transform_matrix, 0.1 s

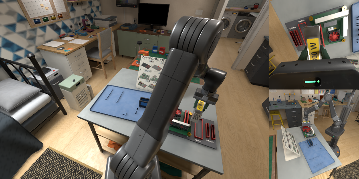R 389 -408 182, 1 0 -100, 55 83 1, 40. Base. Camera -84 -5 744, 76 -2 -65, -3 -100 0
matrix: -0.832 0.554 0.007 0.389 0.554 0.832 0.003 -0.408 -0.004 0.006 -1.000 0.182; gripper: 0.040
base: 0.000 0.000 0.000

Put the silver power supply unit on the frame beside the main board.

matrix: -0.901 0.434 0.000 0.358 0.434 0.901 0.001 -0.437 0.001 0.001 -1.000 0.152; gripper: 0.030
